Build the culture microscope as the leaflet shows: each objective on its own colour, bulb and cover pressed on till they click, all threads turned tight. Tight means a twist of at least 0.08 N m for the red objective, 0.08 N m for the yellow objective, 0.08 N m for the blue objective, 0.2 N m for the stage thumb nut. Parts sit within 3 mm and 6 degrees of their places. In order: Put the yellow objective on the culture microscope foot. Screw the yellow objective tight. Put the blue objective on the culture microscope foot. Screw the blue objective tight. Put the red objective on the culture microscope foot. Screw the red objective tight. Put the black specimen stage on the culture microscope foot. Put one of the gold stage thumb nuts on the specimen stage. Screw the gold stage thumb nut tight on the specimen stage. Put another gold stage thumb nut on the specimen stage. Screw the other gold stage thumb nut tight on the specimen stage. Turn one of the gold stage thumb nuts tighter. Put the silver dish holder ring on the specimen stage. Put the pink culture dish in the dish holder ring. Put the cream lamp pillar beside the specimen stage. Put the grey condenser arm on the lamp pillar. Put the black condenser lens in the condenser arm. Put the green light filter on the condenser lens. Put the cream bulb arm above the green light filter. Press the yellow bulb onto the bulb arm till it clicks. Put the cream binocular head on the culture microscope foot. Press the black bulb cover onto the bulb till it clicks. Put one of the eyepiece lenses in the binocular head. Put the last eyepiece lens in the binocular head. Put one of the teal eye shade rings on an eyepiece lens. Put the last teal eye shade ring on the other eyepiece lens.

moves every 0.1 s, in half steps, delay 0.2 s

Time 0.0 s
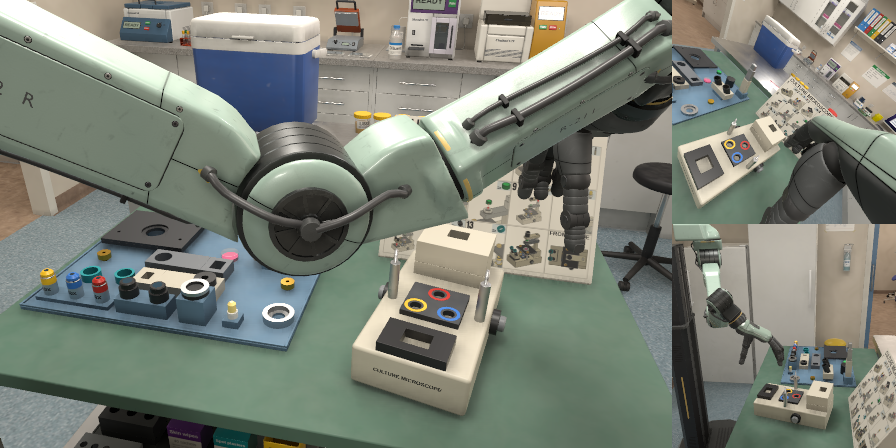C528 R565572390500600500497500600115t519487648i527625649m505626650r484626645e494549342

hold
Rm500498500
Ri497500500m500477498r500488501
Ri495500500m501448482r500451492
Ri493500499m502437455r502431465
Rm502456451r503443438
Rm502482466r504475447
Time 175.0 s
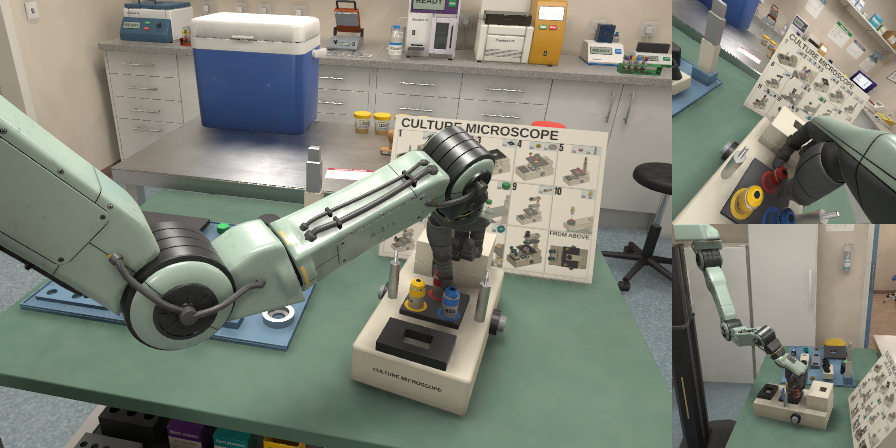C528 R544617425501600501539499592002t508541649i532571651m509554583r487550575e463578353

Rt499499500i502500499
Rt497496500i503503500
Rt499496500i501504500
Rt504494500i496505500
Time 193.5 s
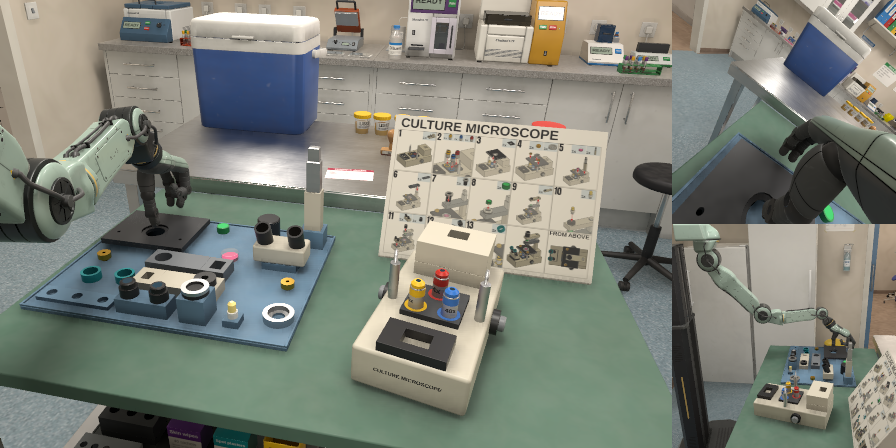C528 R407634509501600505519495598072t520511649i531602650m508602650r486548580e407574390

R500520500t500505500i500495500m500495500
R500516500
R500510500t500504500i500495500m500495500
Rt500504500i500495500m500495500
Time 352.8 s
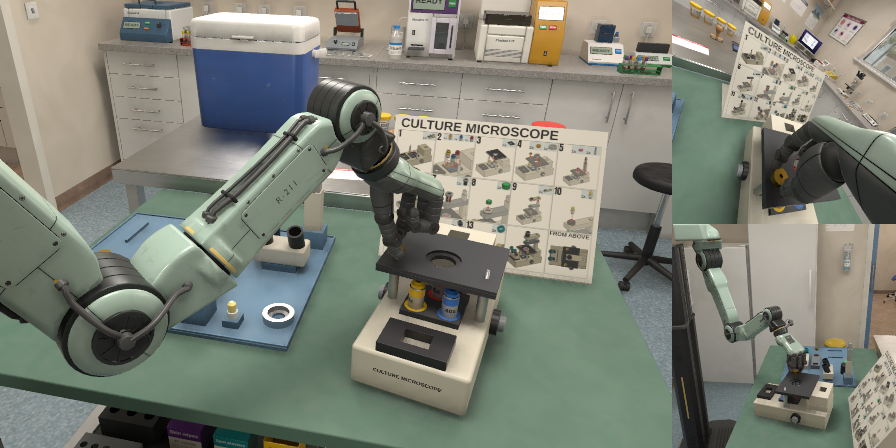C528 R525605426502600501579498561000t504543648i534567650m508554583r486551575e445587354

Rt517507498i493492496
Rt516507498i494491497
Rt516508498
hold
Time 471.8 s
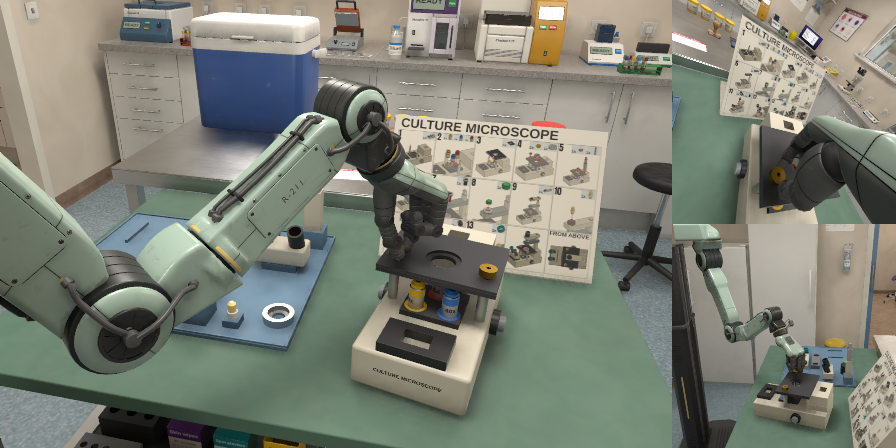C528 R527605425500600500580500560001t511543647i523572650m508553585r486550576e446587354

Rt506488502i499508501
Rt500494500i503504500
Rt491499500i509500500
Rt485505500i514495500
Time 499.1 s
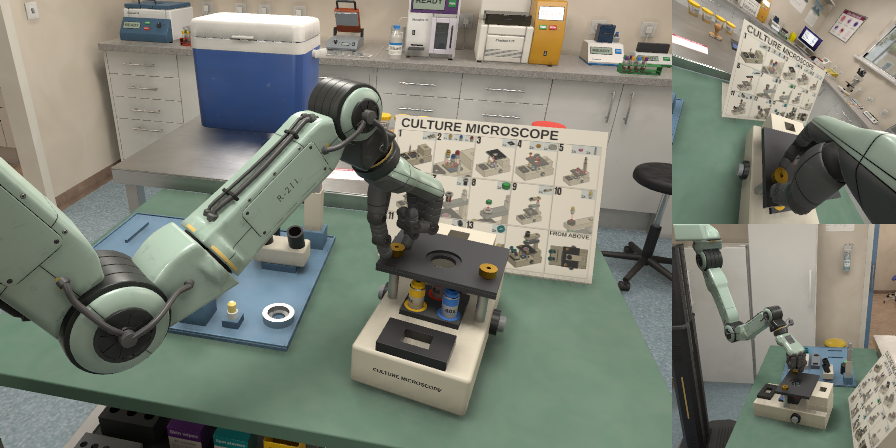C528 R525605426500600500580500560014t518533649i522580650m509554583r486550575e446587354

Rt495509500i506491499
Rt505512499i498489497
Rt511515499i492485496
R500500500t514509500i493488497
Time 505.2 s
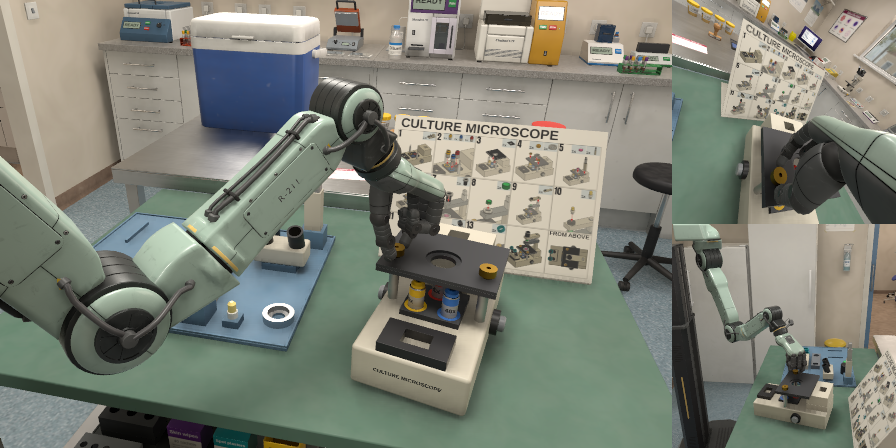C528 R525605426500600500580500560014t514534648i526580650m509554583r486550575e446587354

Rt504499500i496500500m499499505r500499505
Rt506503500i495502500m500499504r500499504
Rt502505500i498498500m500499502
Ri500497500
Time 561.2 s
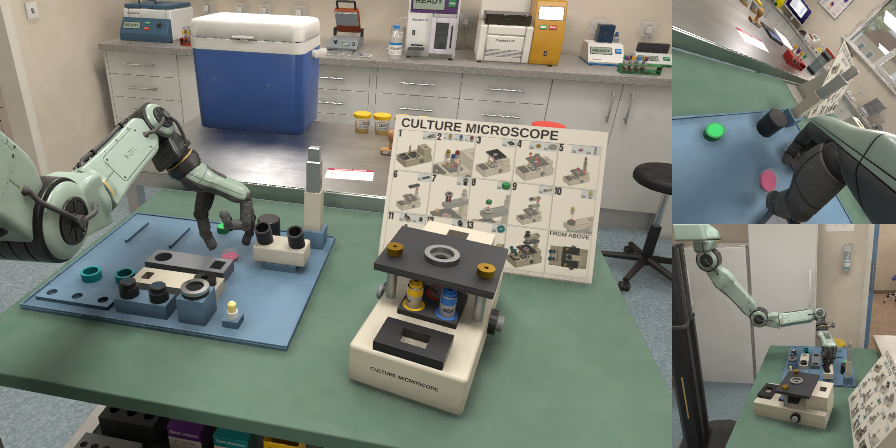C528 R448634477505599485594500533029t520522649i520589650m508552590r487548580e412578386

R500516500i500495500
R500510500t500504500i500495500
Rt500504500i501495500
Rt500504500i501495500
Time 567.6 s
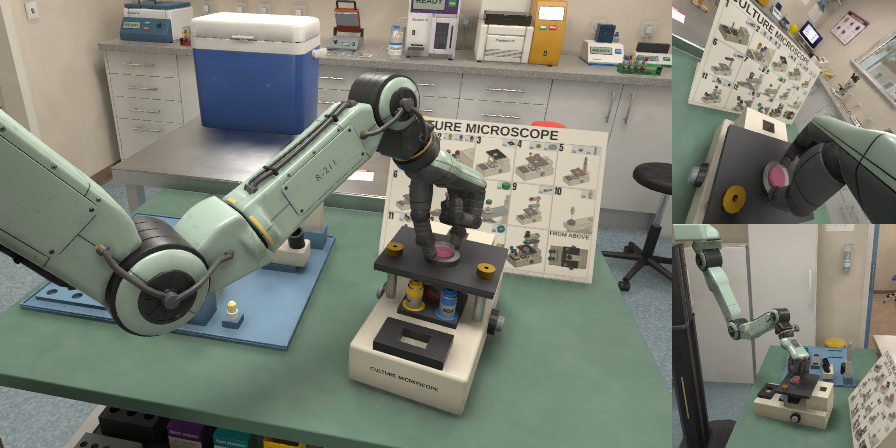C528 R543604426510599487580499559020t519529649i520582650m508554577r486551569e454580361

Ri499508500m500499507r500499506
Ri500505500m500499508r500498507
Rt501500500i500500499m500500507r500499506
Rt500502500i500498500r500499505
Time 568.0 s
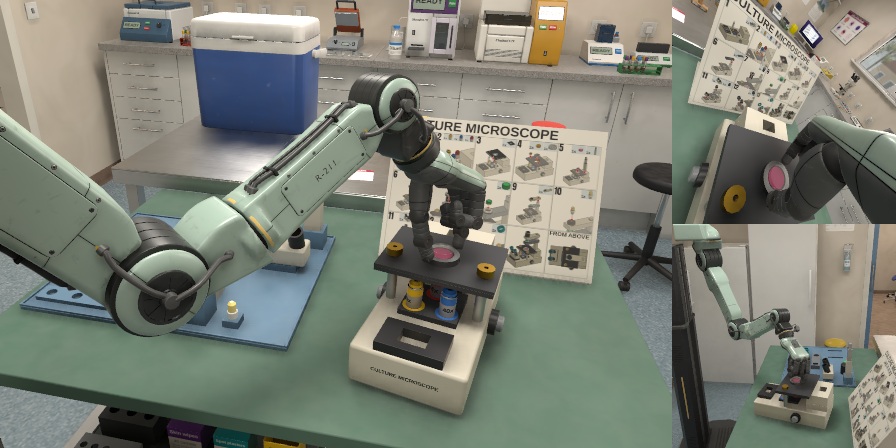C528 R543604426510599487580499559030t519523649i519590650m508553583r487549573e454580361

R500498500t500502500m500500503
R500490500
R500480500
R500478500
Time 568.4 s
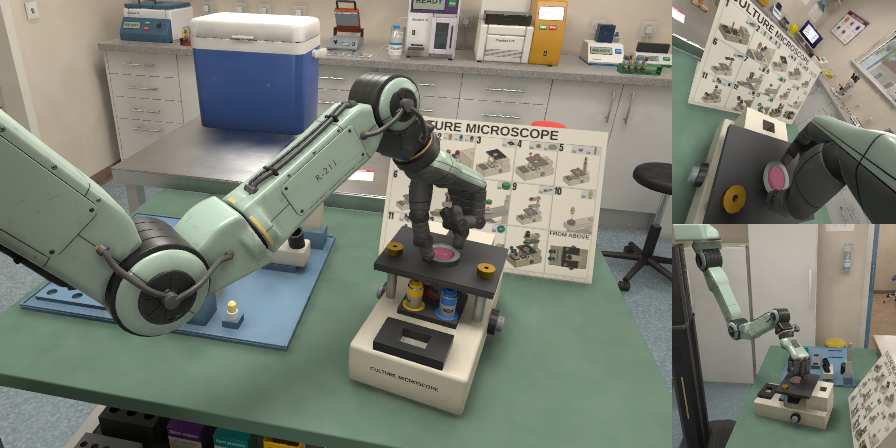C528 R543604426510599487580499559028t519524649i519589650m508552589r487548579e454580361

R500482500
R500488500
hold
R500500500
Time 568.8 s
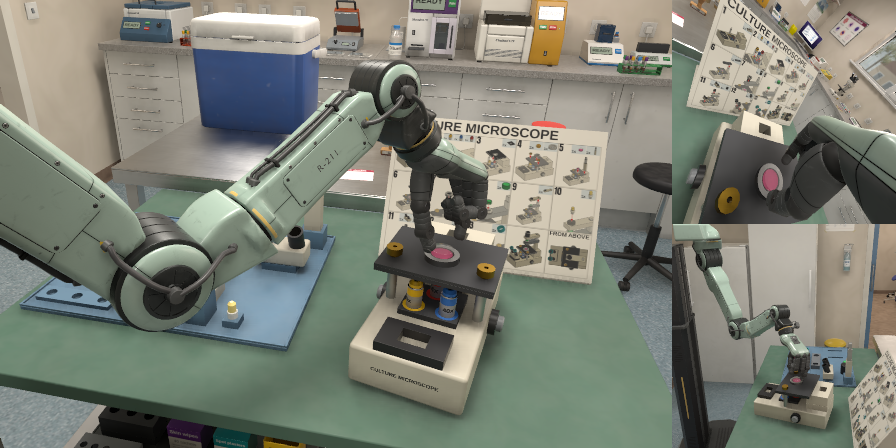C528 R543600425510599487580499559027t519524649i519589650m508552589r487548579e455579362

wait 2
Rt500496500i501505501m499500505
Rt500485502i502516502m498505526
Rt500473501i506527501m497532551
Rt500470498i509528498m500560551
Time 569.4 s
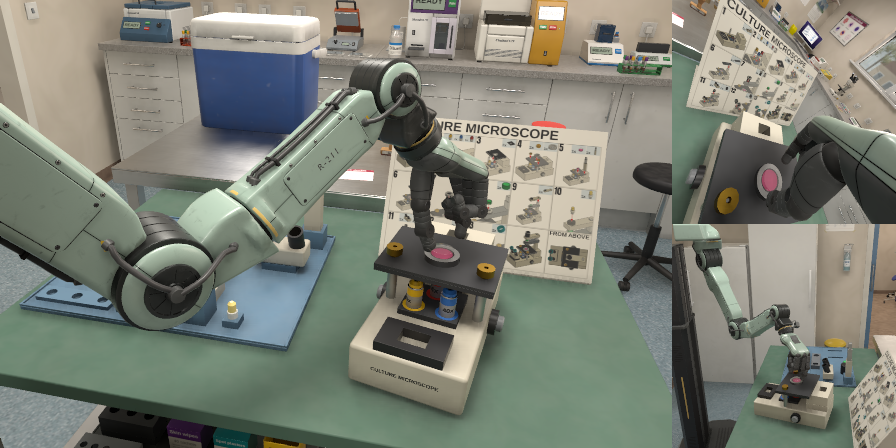C528 R543599425510599487580499559031t519522649i520592651m508552593r487548579e456579362

Rt500479497i507518497m502559530
Ri505508497m502542507
hold
Rm500508499
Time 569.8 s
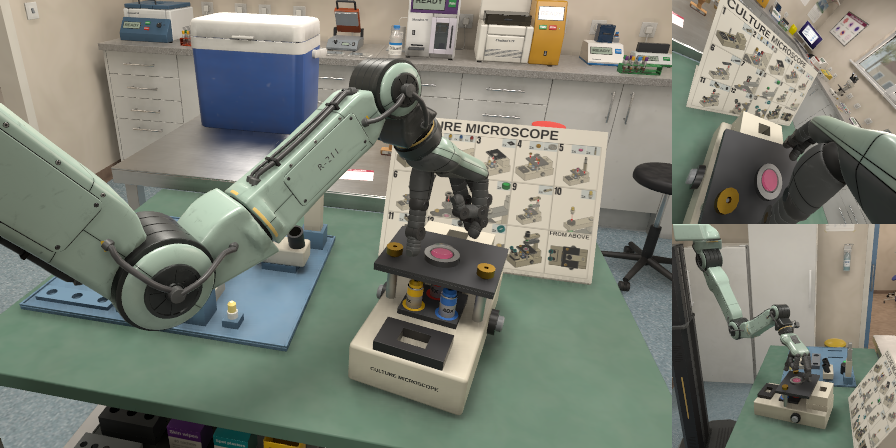C528 R543599425510599487580499559110t519489648i529623650m508613651r487548579e456579362

R498498501500498500500t500502501i501501500m500497500
R490492515500494500500t500506501i500498499m500492500
R476484531503490501500t500509501i500495499m500489500
R459474551504484503500t501511500i500492499m500490500
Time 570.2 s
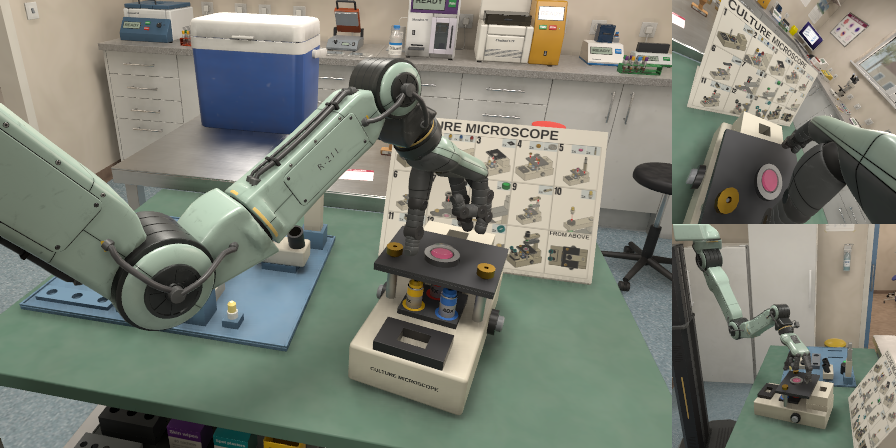C528 R543599426510599487580499560114t519488648i531621651m508622650r487548579e456579362

R447468567502480504500t501508500i500491499m500490500
R440466579502478504500t500506499i500490500m500490500
R438468583503476505500t500504499i500490500m500489500
R438472583503474505500t500507499i500490500m500489500
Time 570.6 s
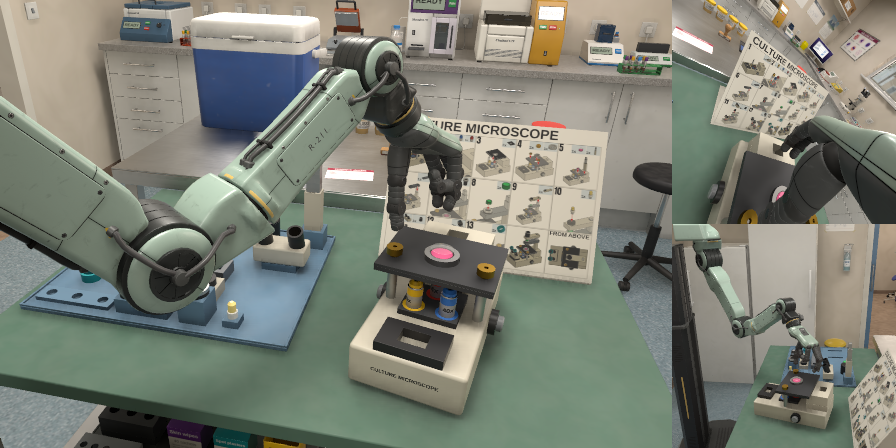C528 R533593438510599491571499570089t520501649i530609650m508609650r487548579e455578366

R437476581503474505500t500509500i500490500m500489500
R436478584504474507500t500510500i500489500m500489500
R434480585504474507500t500511500i500489500m500495500
R434484585505474504500t500511500i500495500m500495500
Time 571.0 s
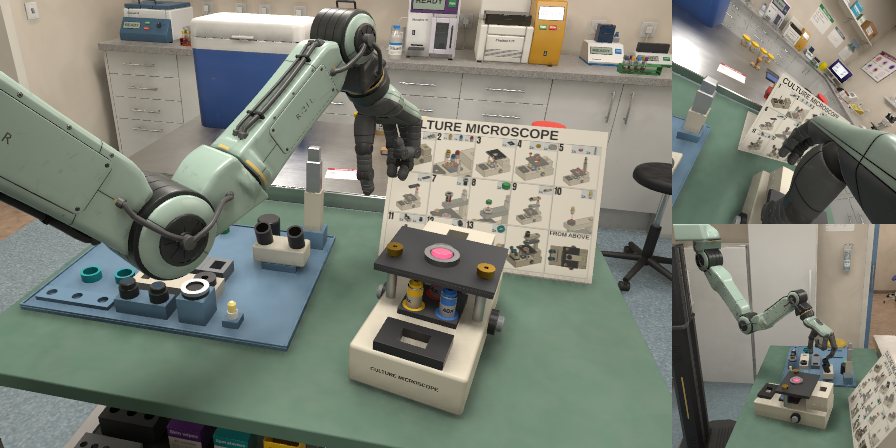C528 R519587457508600494556501583066t520510649i530596650m508594650r487548579e453573375

R435488587505474504500t500510500i500496500m500496500
R437494586504474507500t500501500m500497500
R438496583504474507500t500499500i500499500
R440498579503476505500t500501500
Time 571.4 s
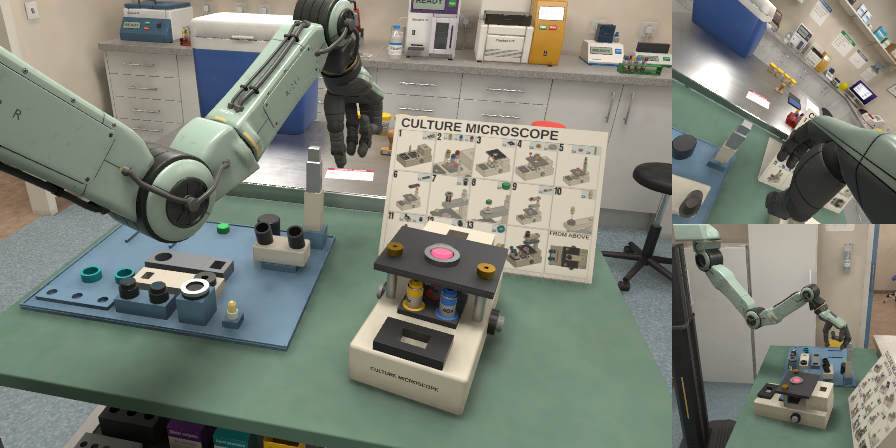C528 R504584476505600497539501592046t520523649i530588650m508587650r487548579e451567384

R445502572505478504500i500499500
R458504554505484504500t500506499i500497499m500498499r500501498
R473502535502490504500t500503500i501500500m501500500r500500501
R491500516503494501500t500503500i501500500m500499500r500500501
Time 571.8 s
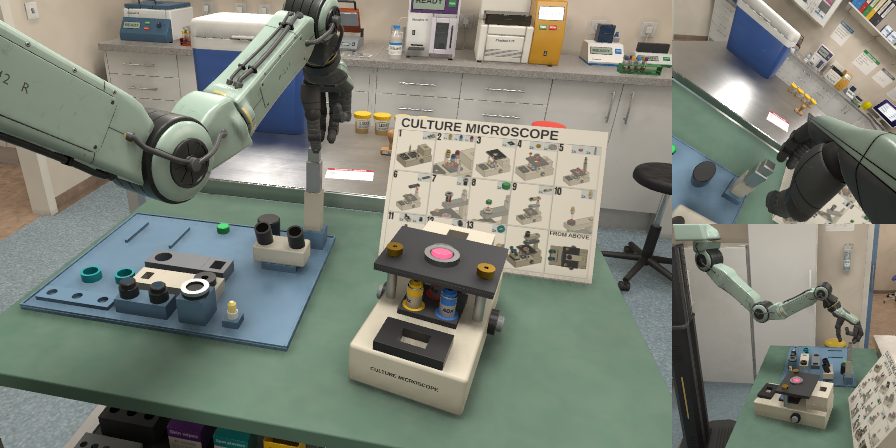C528 R491584493501600499522501598044t520523649i530586650m508587650r487548579e450560393

Rt500505499i500498500m500498500r500500498
Rt499500500i500501500m500501500r500500501
R500500500r500500501
Rt500497501
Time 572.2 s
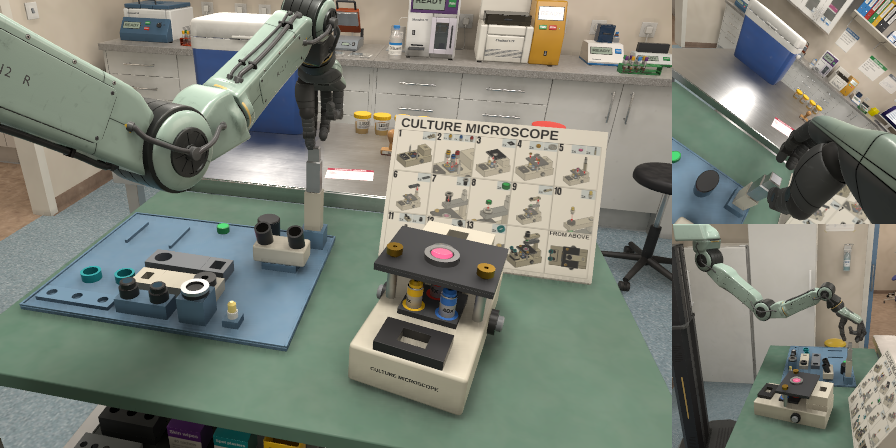C528 R489585496500600500518500598037t520528648i531585649m508585649r487549578e449557395

hold
hold
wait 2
R500518500498502501500
R500536500
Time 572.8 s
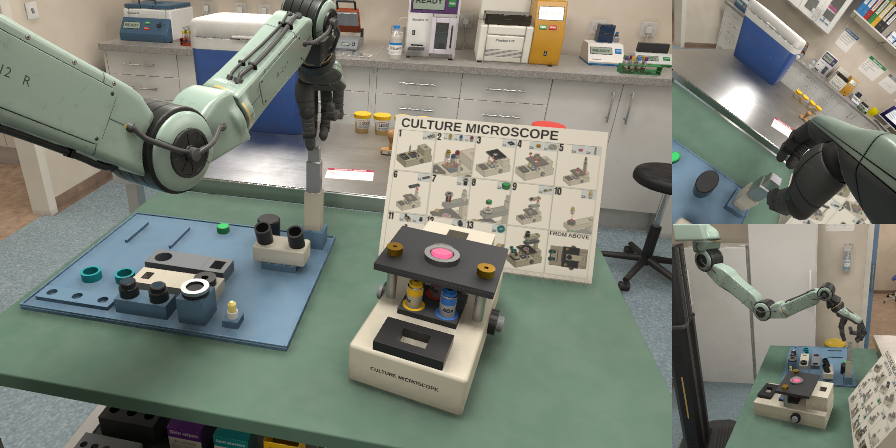C528 R489585496500600500518500598042t520525649i531587650m508587649r487548580e449557395

R500546500
R500546500t500503500i500499501m500499501
R500546500t500506500i500496501m500496501
R500546500t500506500i500495500m500495500
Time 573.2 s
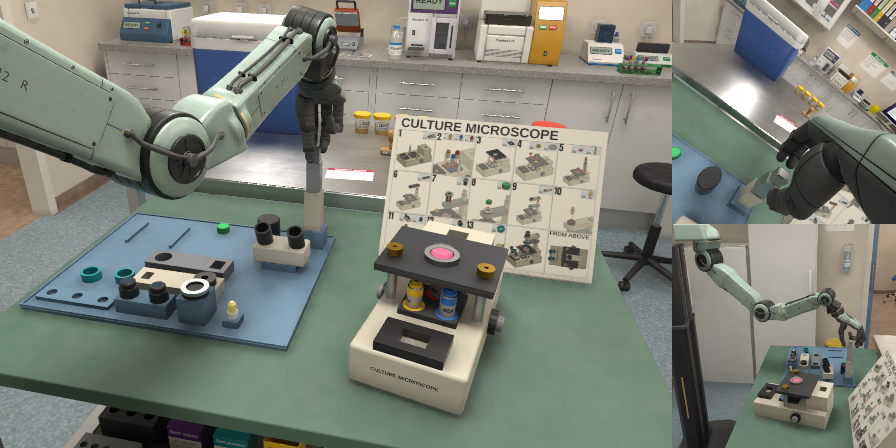C528 R489593496500600499519501598042t520526649i531587650m508587649r487548580e448559394

R500540500t500505500i500493500m500494500
R499532498t500505500i500493500m500494500
R500518500t500505500i500494500m500495500
Rt500504500i500493500m500494500
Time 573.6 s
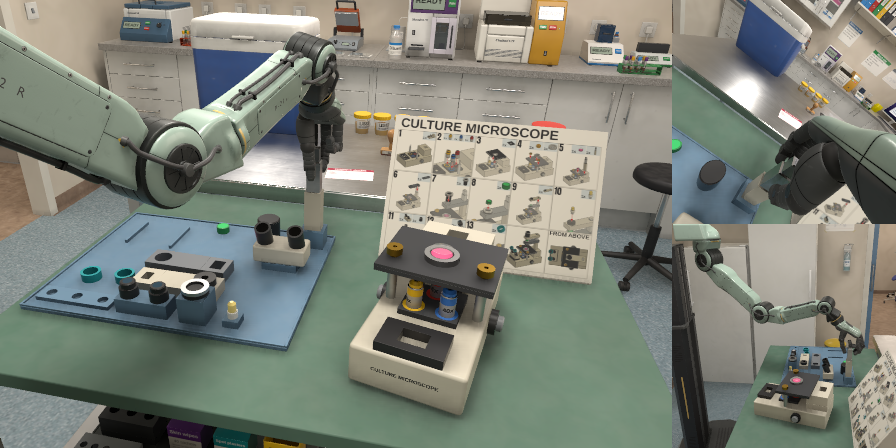C528 R489602496500600499519501598029t520532649i531580650m508581650r487548580e448561392

Rt500505500i500493500m500494500
Rt500502500i499498500m500494500
Rt500506498i499496498m500497498
Rt501517495i498491497m499494497r500500497
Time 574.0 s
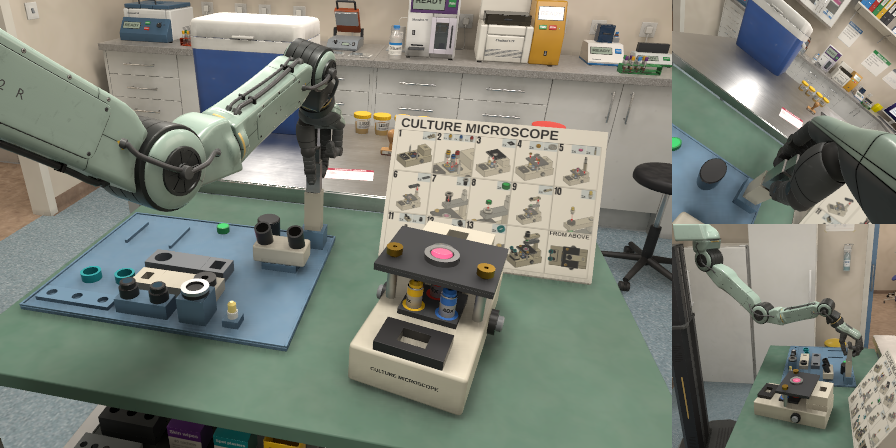C528 R489603496500600500519501598019t520536649i531574651m508575651r487548580e447562392

Rt502527490i498486495m499490494r500500496
Rt503529489i498485495m499487494
Rt503528490r500500497
Rr500500497
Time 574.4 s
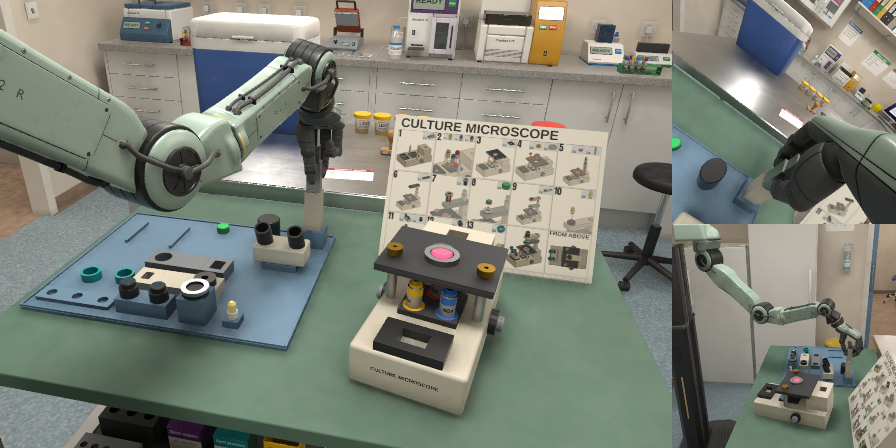C528 R489604496500600499519501598016t519538648i531573650m508574650r487549577e447562392

Ri497485495r500500497
Rr500501497
Rr500501497
R499496498
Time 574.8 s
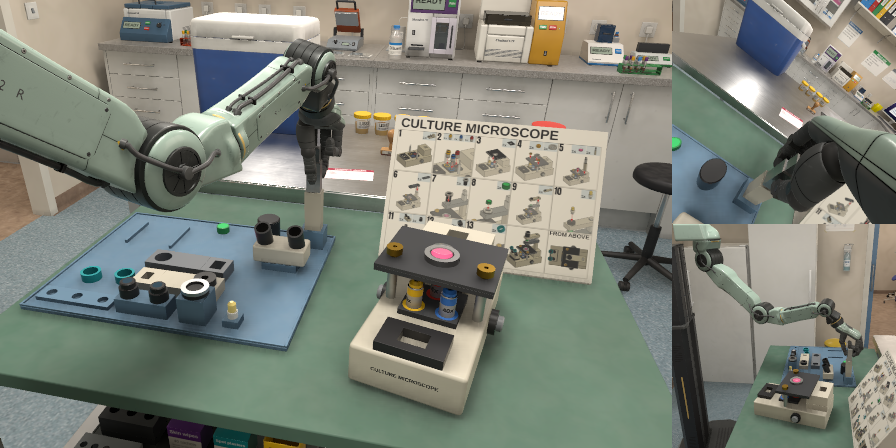C528 R489604496500600500519500598016t519538649i531573650m508574650r487549573e447562392

Rr500501497
hold
hold
R500480500r500502498
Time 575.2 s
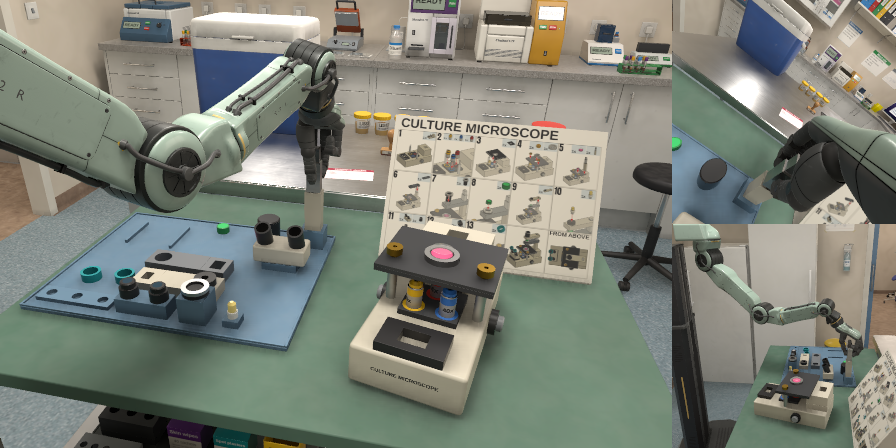C528 R489604496500600500519500598016t519538649i531573650m508574650r487550569e447562392

R500462500
R500448500
R501442497
R510440493500502500500
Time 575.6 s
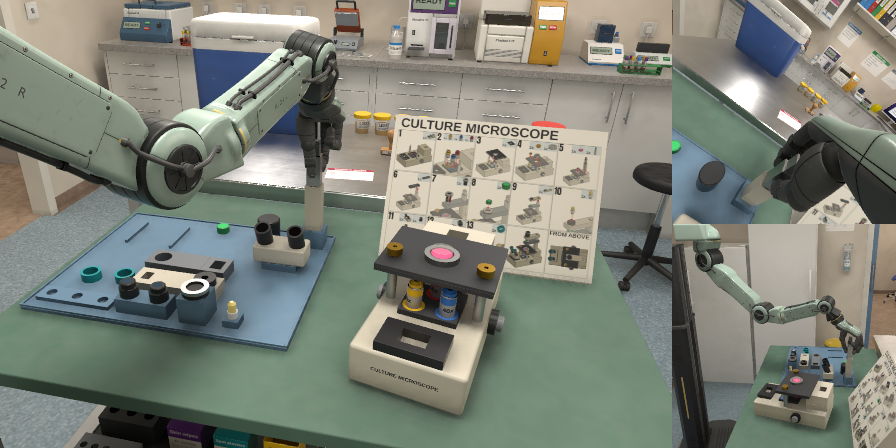C528 R489599496500600500519500598016t519538649i531573650m508574650r486552567e447561392

R521442484
R542446469500504500500
R564444455500506500500
R576448446500508500500
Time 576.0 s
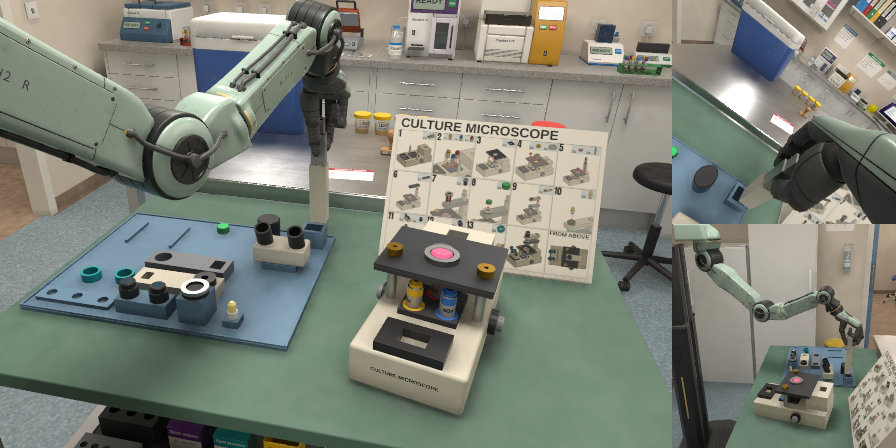C528 R493587494500600500520500598016t519538649i531573650m508574650r486552567e450559393

R577452445500508500500
R577456445500506500500
R577458445500506500500
R579462444498508501500
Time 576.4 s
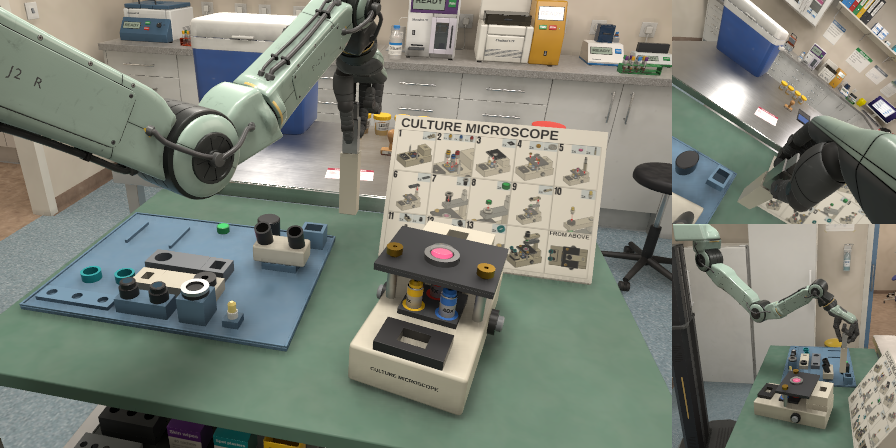C528 R509577482500600500526500597016t519538649i531573650m508574650r486552567e458556390

R580468442498508501500
R584470440500508500500
R584476440499508498500
R583480443499508498500
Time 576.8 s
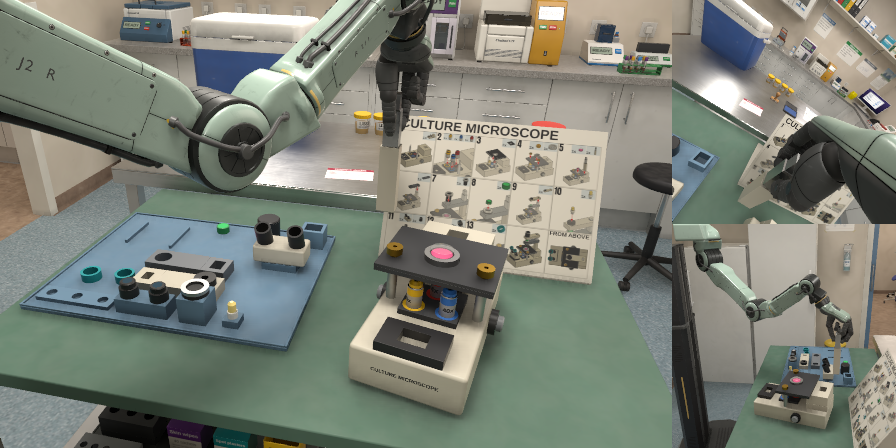C528 R527569470499600500531500595016t519538649i531573650m508574650r486552567e468552386

R583484443500508500500
R577494444500508500500
R569500450502508499500
R546508467
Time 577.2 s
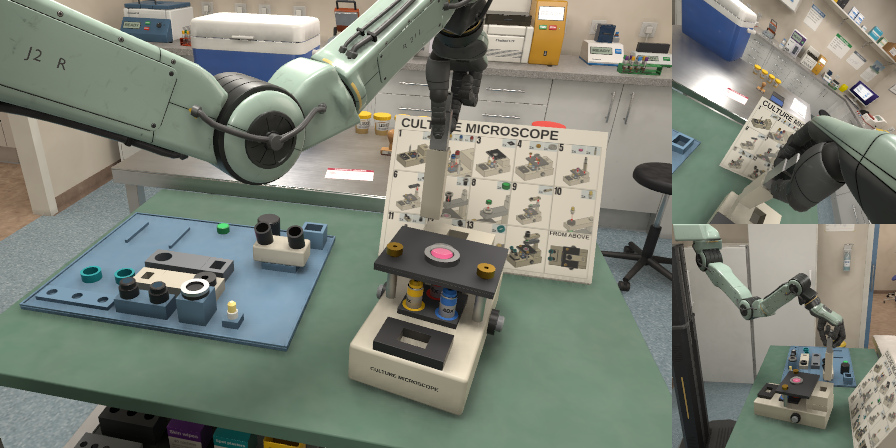C528 R545566457499600500537500593016t519538649i531573650m508574650r486552567e477547380

R525512482499502498500
R506508494
R499500498
hold
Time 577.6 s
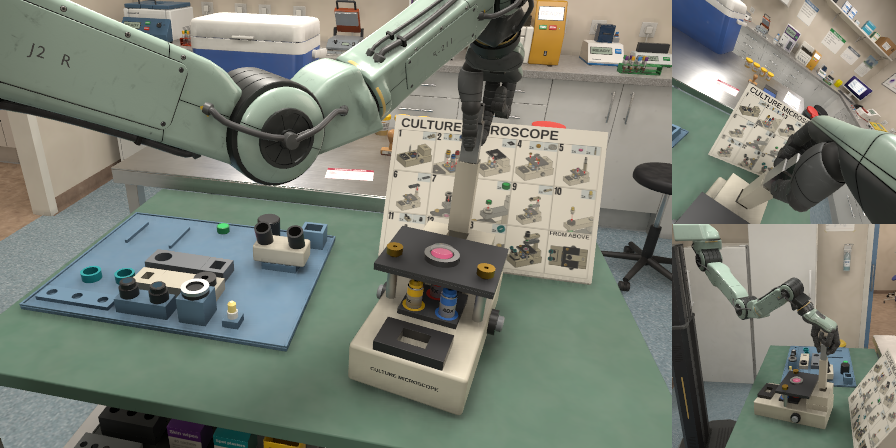C528 R555569451499600500540500592016t519538649i531573650m508574650r486552567e482545375

R499496498
hold
hold
hold
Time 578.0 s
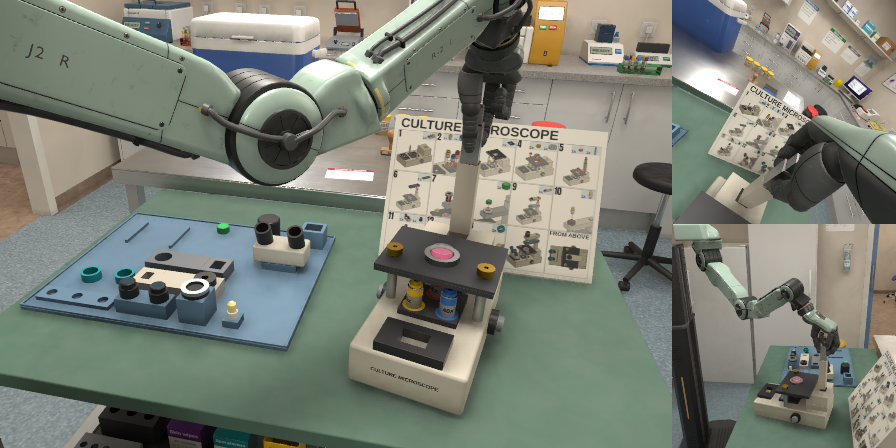C528 R554569451500600500540500592016t519538649i531573650m508574650r486552567e482545375

hold
hold
R497496499
hold
hold
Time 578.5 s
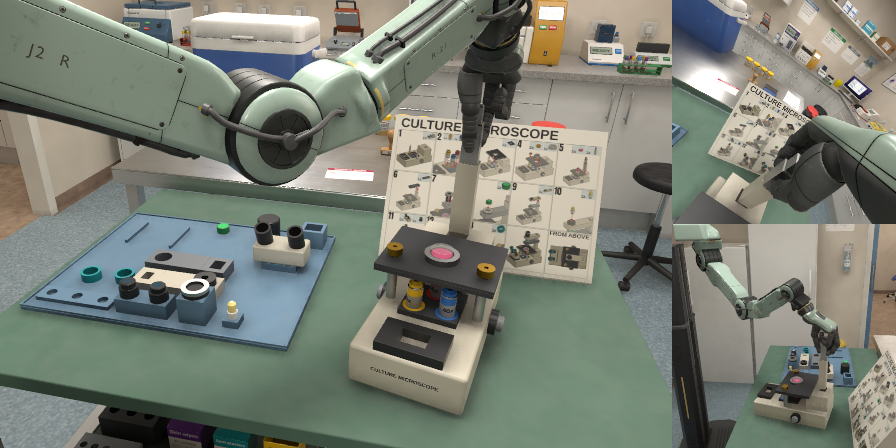C528 R554569451500600500540500592016t519538649i531573650m508574650r486552567e482545375

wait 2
R497498499503502501500
R497502499503504501500
R497502499501504502500
R498502501500504500500
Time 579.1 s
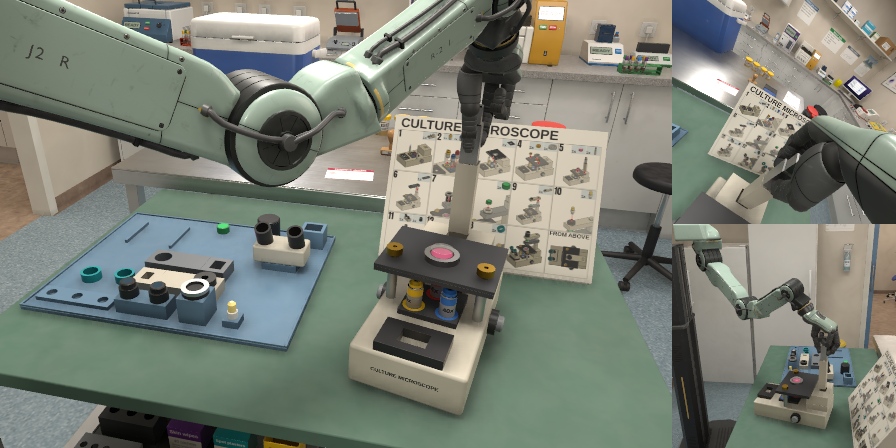C528 R554570451500600501540500592016t519538649i531573650m508574650r486552567e482545375

R498504501500504500500
R497506499
R499506498
R499506498
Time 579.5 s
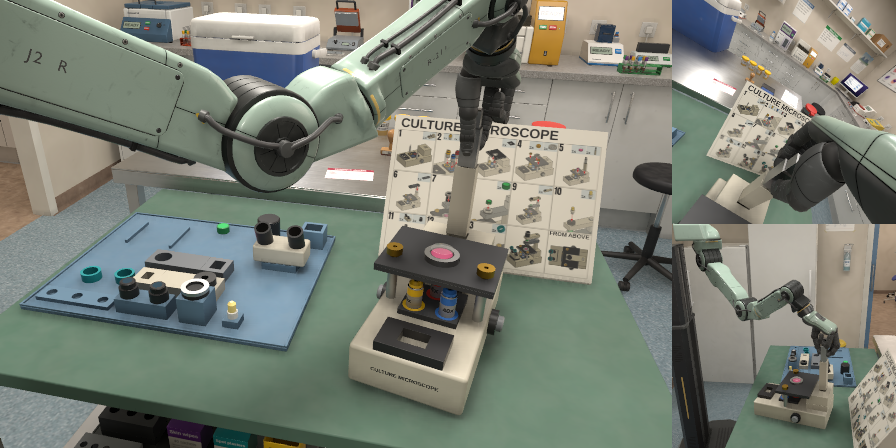C528 R554571451499600501543499590016t519538649i531573650m508574650r486552567e481547375

R499508498
R500508500
R500506500
R497506499
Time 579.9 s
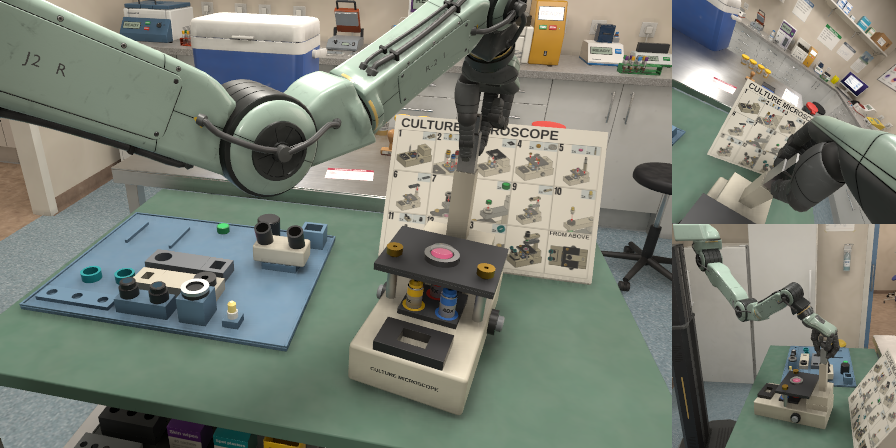C528 R554573451499600501543500590016t519538649i531573650m508574650r486552567e481548375

R497506499
R499506498
R499506498
R499508498
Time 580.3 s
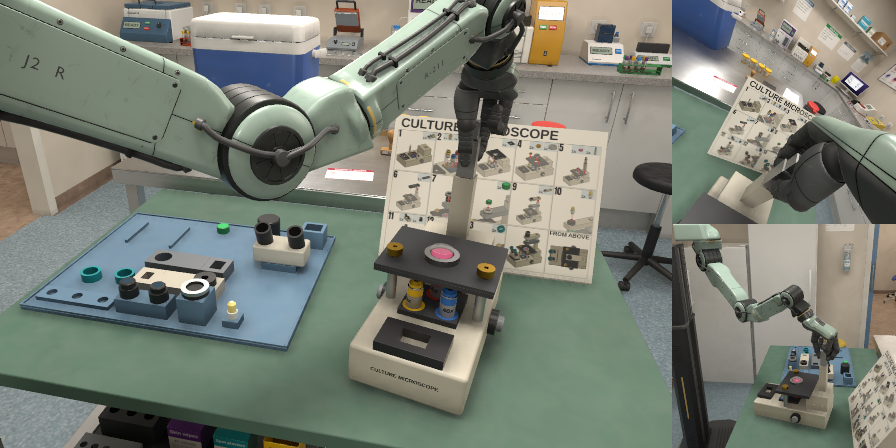C528 R554576451499600501543499590016t519538649i531573650m508574650r486552567e480549374

R498508501
R498506501
R497506499
R499506498
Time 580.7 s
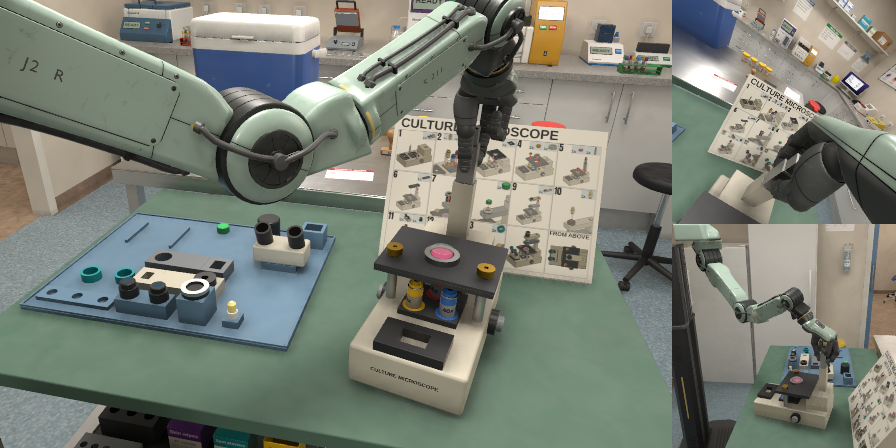C528 R554578451499600501543499590016t519538649i531573650m508574650r486552567e480549374

R499506498
R499506498
R499506498
R500504500
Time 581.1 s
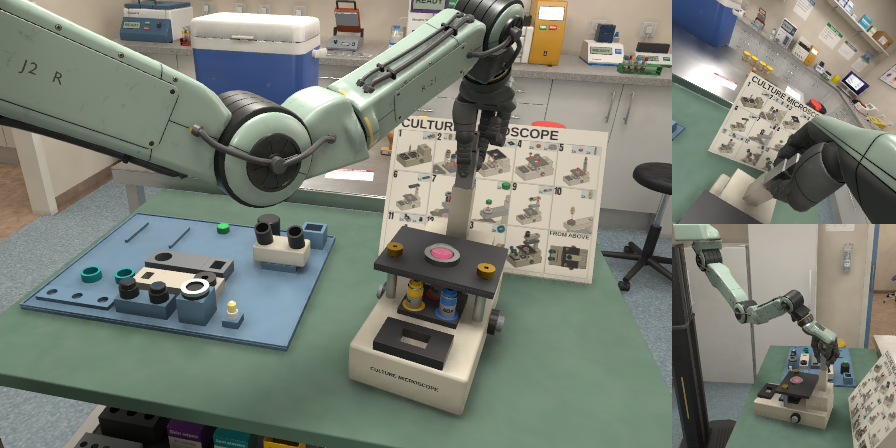C528 R554580451499600501543499590016t519538649i531573650m508574650r486552567e480550374

hold
hold
R497500499t503521493i498488496m500491496
Rt501507498i500496499m500497499
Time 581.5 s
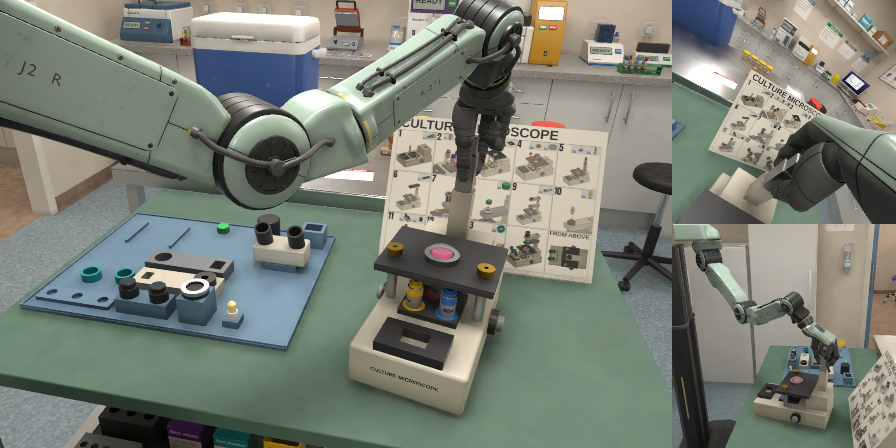C528 R554582451499600501543499590016t519538649i531573650m508574650r486552567e479551373

Rt500499500i500501500m499500500
Rm500501500
Ri500501500m500501500
Rt500500499i500501500m500501500
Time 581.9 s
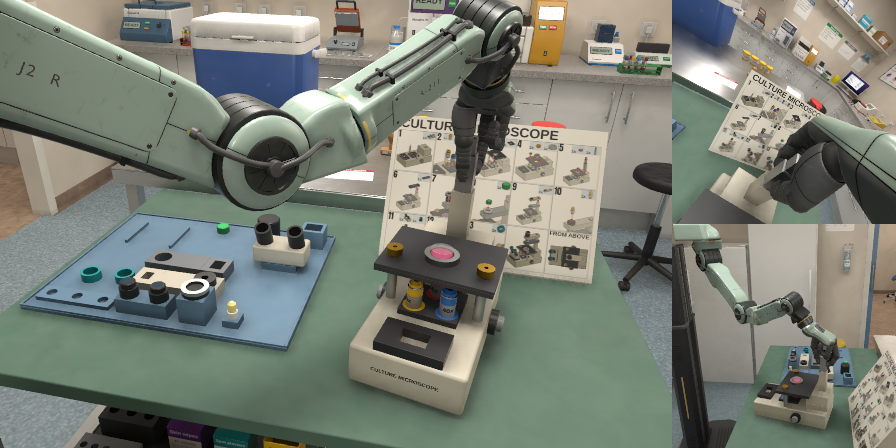C528 R554582451499600501543499590019t519536649i531574651m508575650r486552567e479551373

Rt500498500i500503500m500503500
Rt500493500i499508499m500507499r500498504
R500500500t500495500i500506499r500498506
Rm500502500r500499506
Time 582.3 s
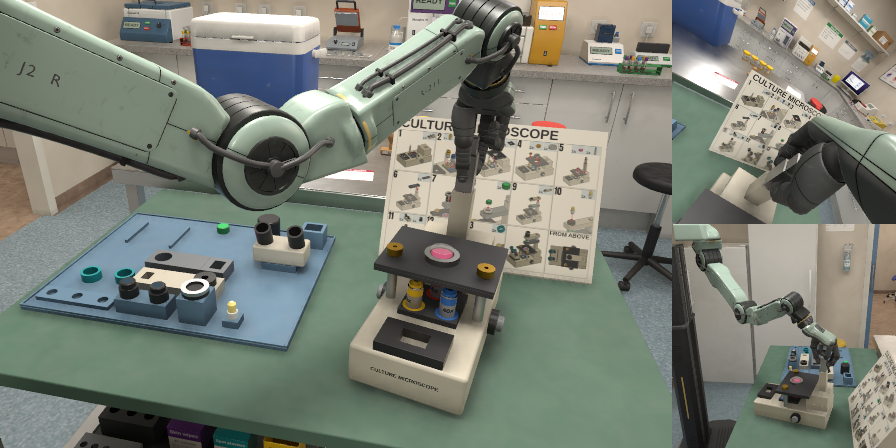C528 R554582451499600501543499590023t519535648i531577651m508578650r487552567e479551373

R500496500t501500500r500499507
R500478500i500499500r500499506
R500456500r500498505
R500434500
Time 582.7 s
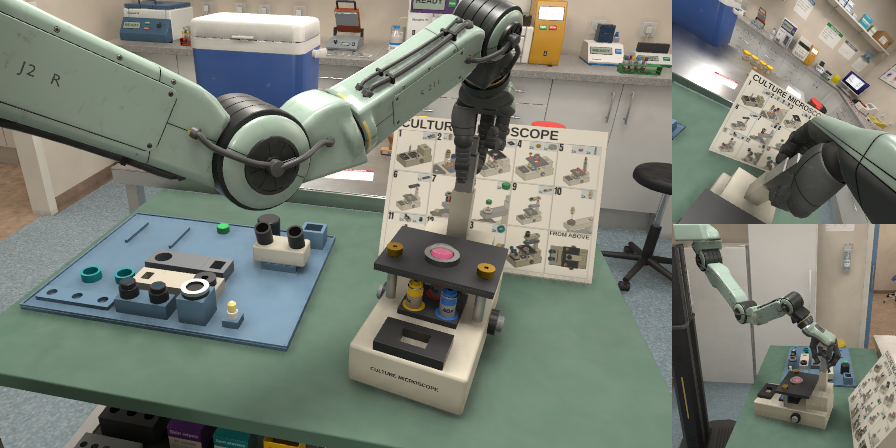C528 R554581451499600501543500590032t519531648i531582650m508581650r487550576e479551373

R496422500t500498500i500503500m500503500
R483420502499498498500t500494500i500506500m500506500
R462436504498498496500t500491500i500509500m500509500
R430478510496498493500t500490500i500510500m500510500
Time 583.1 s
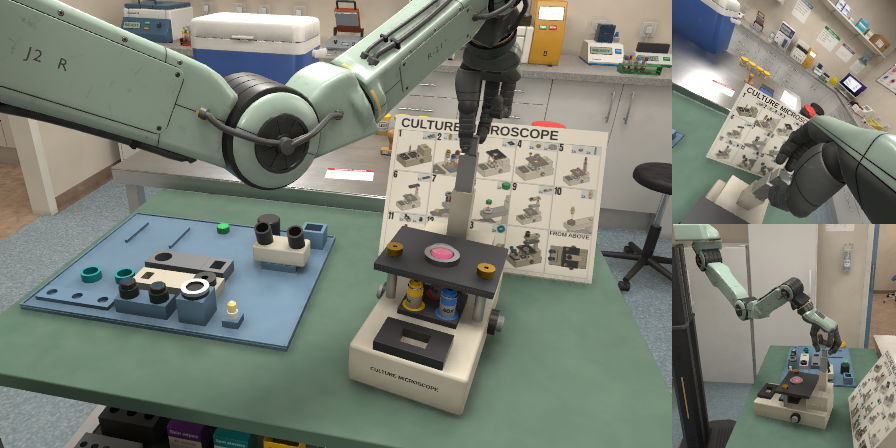C528 R553566451499600501543499590034t520530649i531583650m508583650r487548579e482546375

R406522511495496491500t500490500i500510500m500510500
R397550514494494489500
R398556513494494489500
R400560512494494492500
